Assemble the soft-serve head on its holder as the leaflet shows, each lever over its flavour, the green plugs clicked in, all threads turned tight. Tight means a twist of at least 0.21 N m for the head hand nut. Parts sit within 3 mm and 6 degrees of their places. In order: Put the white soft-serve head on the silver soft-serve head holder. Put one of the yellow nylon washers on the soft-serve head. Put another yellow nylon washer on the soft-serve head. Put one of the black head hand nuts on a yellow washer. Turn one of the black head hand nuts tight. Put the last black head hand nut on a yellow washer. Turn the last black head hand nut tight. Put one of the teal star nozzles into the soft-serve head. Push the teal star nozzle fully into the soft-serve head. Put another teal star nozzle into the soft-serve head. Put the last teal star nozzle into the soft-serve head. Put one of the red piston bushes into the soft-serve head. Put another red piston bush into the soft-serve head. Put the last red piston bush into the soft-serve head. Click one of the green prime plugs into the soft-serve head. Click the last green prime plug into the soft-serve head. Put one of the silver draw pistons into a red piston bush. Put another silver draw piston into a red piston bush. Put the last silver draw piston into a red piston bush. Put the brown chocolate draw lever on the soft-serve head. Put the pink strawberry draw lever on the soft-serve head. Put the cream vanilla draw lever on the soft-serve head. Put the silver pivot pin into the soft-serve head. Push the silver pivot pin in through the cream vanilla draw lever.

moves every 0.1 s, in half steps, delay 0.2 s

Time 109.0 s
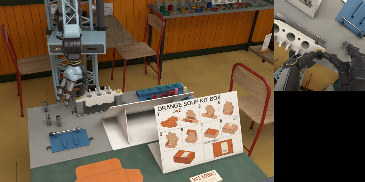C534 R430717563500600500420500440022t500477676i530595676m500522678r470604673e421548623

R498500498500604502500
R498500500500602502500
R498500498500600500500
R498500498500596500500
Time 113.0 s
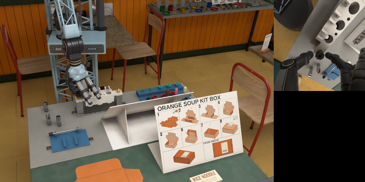C534 R430717563500600500589500455035t500469676i530625657m500528678r470622660e399549617

R500500500500478500500t500504500m500499500
R498500500500506500500t500504500
R500500500500534500500t500504500m500501500
R500500500500562500500t500504501
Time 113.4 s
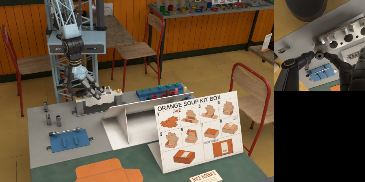C534 R430717563500600500599500484028t500474676i530625657m500525678r470621660e397549616

R500500500500582500500t500499500m500499499
R500500500500594500500t500504498i500498502m500490497r500503498
R502500500500600500500t500510496i500494505m500481494r500499501
R502498500500602500500t500516494i500493506m500476491r500494505
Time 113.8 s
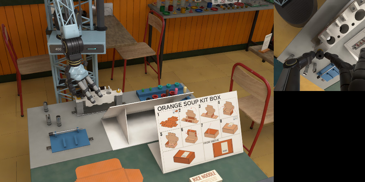C534 R429717563500600500579500439027t500475676i530625657m500526678r470621660e403548618

R500498500500602500500i500493506m500479492r500492506
R500498500500602500500t500516494i500492506r500491507
R500498500500602500500i500492506r500493505
R500498500500602500500i500492506r500492505
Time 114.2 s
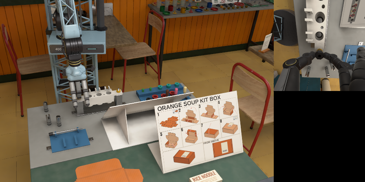C534 R429717563500600500514500401022t500476675i530618663m500522677r470615665e411548620

R500498498500602500500i500492505
R500500498500602500500i500495503r500494504
R500500498500602500500r500493504
R500498498500600500500i500496502r500494503
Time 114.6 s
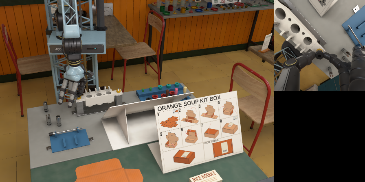C534 R430717563500600500441500419022t500476675i530607671m500522677r470606671e419548622

R500500498500600500500i500495503r500497501
R498500498500602502500i500495503r500498501e535504509
R498498498500602502500i500496502m500480493r500496502
R498500498500602500500
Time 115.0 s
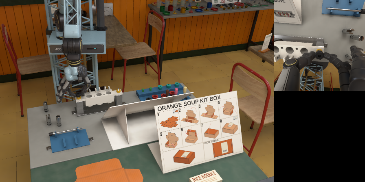C534 R430717563500600500402501483022t500476675i530603673m500522677r470600674e427549624

R496500497500598500500
R496500497500592500500i500498501
R496500497500576500500
R496500497500550500500
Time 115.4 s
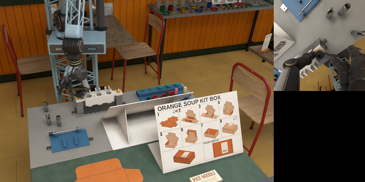C534 R430717563500600500416500555022t500476675i530599675m500522677r470597676e435550626

R496500497500528500500
hold
hold
R498500500500500500500
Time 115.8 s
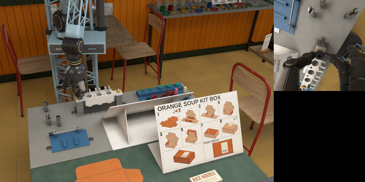C534 R430717563501600500440501580022t500477675i530598675m500522677r470597676e439551627

hold
R498500500
hold
R500500500500500500500
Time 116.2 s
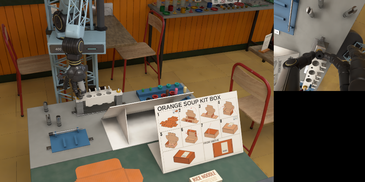C534 R430717563501600500440501580022t500477675i530598675m500522677r470597676e439551627

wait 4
R498500500t500508497m500490497
R496500499t500501500m500499500
R494500499500492500500t500499500m500501500
R496500499500480502500
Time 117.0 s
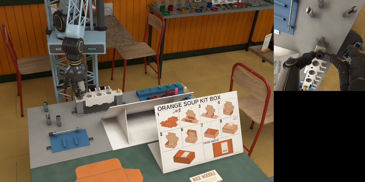C534 R430717563500600500440500580023t500476676i530598675m500523678r470597676e439551627

R496500499500460502500t500500499m500501500
R500500500500436500500t500499500
R498500500500416500500t500495500i500502499m500505500r500502499
R498500502500404500500t500494500i500514492m500506500r500515492
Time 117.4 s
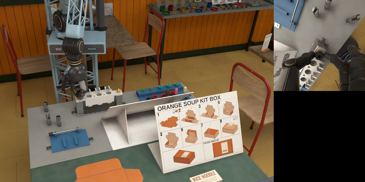C534 R430717563500600500420500560027t500474676i530598675m500525678r470597676e436550626

R500498502500400500500t500494500i500516490m500504500r500517490
R500498500500398498500t500497500i500515490r500515490
R500500500500398498500t500499500i500512491r500507495
R500500500500398500500t500501500i500511491r500507495
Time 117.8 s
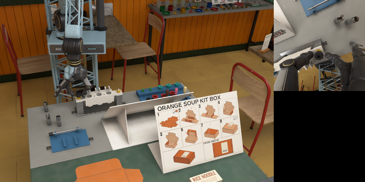C534 R430717563500600500401500489038t500468676i530613667m500529678r470611668e427549624

R500498500498398500500i500508493r500514488
R500498500500398500500i500505496r500510491
R498500500500400500500i500503498r500508493
R500500500500400500500r500505496
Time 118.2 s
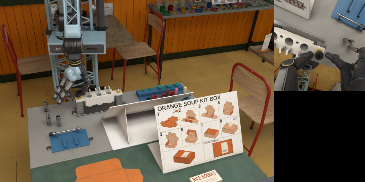C534 R430717563499600500437499423038t500468676i530624658m500529678r470619662e419548622

R500500502500398500500r500505496
R498500502500398500500r500503497
R498500500500398500500
R500500500502400500500r500502498
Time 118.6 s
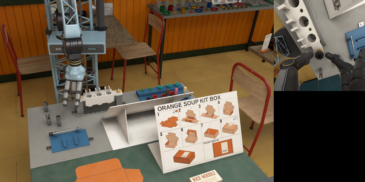C534 R430717563499600499508499400037t500469676i530624658m500529678r470623658e411548620

R500500500502400500500r500504496
R500500500500398500500r500504496
R500500500500402498500t500504500m500497500r500503497
R500500500500410500500t500505500m500495500
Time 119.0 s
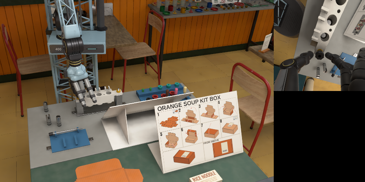C534 R430717563499600500575500434037t500469676i530624658m500529678r470622659e403548618

R498500498500430500500t500505500m500495500
R500500500500454500500t500505500m500495500r500503497
Rt500505500m500495500
R498500502500508500500t500505500m500501500
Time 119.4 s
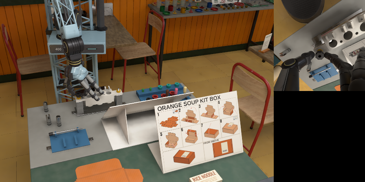C534 R430717563500600500598500482028t500474676i530624658m500525678r470621660e396549616

R500500502500536500500t500505500m500501500
R500500500500562500500t500504498i500499500m500490497r500503497
R502500500500584500500t500509496i500496503m500480493r500499501
R502500500500596500500t500514494i500493506m500473489r500495504
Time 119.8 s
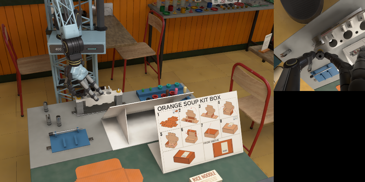C534 R429717563500600500592500460025t500477676i530623659m500525678r470620661e399549617

R500498500500600500500i500493505m500475490r500493505
R500498500500602498500i500494504r500492506
R498498500500602500500i500495504r500492505
R500498500500602500500i500492505r500492505
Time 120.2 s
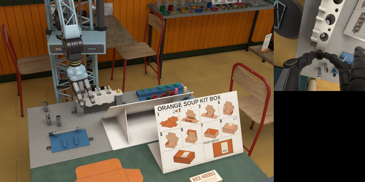C534 R430717563500600500540500408022t500477675i530612667m500522678r470613666e407548619

R500498498500602500500i500492505r500493504
R498498498500602500500i500495503r500492504
R498498500500602500500i500495502m500477491r500493504
R498498500500602500500i500496502r500493504
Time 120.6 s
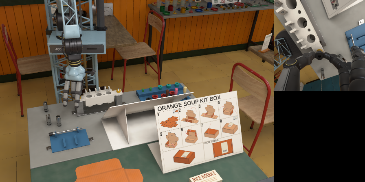C534 R430717563500600500465500406022t500476676i530605672m500522678r470604672e415548621

R500498500500602500500i500496502r500494503e533502509
R500498500500602500500i500495502r500497501
R498500500500602500500
R498500498500602500500i500496502r500498500
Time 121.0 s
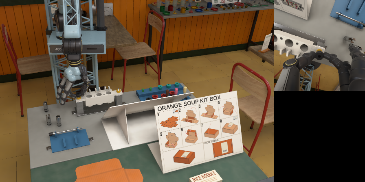C534 R430717563500600500409500458022t500476676i530599674m500522678r470596676e423548623

R498498498502602500500
R498500500502600500500
R498500500500596502500
R498500500500590502500
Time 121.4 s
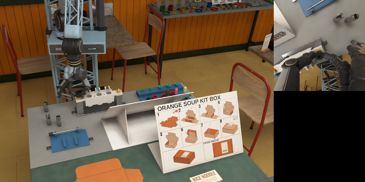C534 R430717563501600500405501532022t500476676i530596676m500521678r470594676e431549625

R498500500500572500500
R498500500500548500500
R498500500500526500500
hold
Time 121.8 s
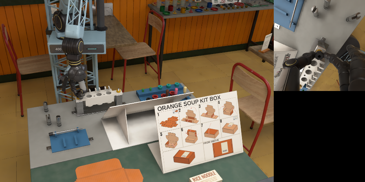C534 R430717563500600499436501577022t500476676i530596676m500521678r470594676e438551627

hold
Rt500512496i500499500m500483494
R498500500500500502500t500504499m500494499
Rt500499500i500501500m500501500
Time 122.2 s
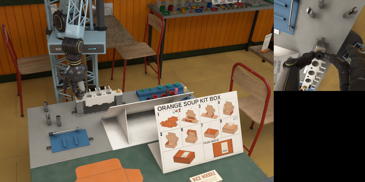C534 R430717563500600499439501580022t500476676i530595676m500522678r470594676e439551627

R498500500500488500500i500501500
R496500499500470500500t500499500
R498500500500446500500t500499500m500500499
R500500502500426500500t500497500i500502499m500503500r500502499
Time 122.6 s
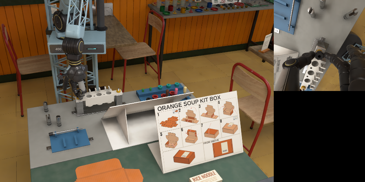C534 R429717563500600499432500574026t500474676i530596676m500523678r470594676e438551627

R500500500500410500500t500494500i500511494m500506500r500511495
R500498500500400500500t500494499i500516490m500506500r500520489
R500498500500398500500i500516490m500503500
R500500502500398500500t500499500i500516489r500515490
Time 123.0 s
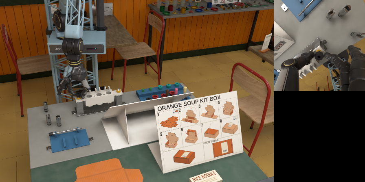C534 R430717563500600500402500518035t500469676i530605672m500528678r470604671e431549625

R500500500500398500500i500512491r500511492
R500498500500398500500i500509492r500510493
R500498500500398500500i500506495r500506495
R498500500500398500500
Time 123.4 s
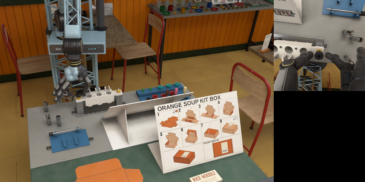C534 R430717563500600500417499444038t500468676i530621660m500529678r470622660e422548623

R498500500500400500500r500501499
R500500500500400500500r500504496
R500500502500398500500
R500500502500398500500
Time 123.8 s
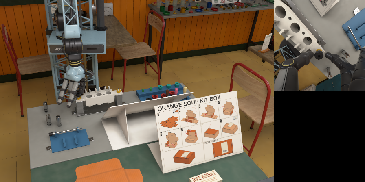C534 R430717563499600499479499402038t500468676i530625657m500529678r470622660e414548621

R498500500502400500500r500503497
R500500500502400500500
R500500500500398500500r500503497e450504486
R500500500500400498500t500502500m500499500
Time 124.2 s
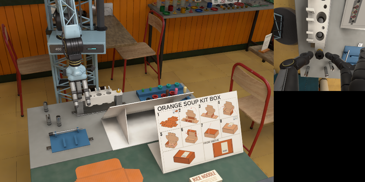C534 R430717563499600500553500415038t500468676i530625657m500529678r470621660e406548618

R498500500500408498500t500505500m500496500
R500500500500418500500m500496500
R500500500500440500500t500505500m500496500
R500500500500466500500t500505500m500496500
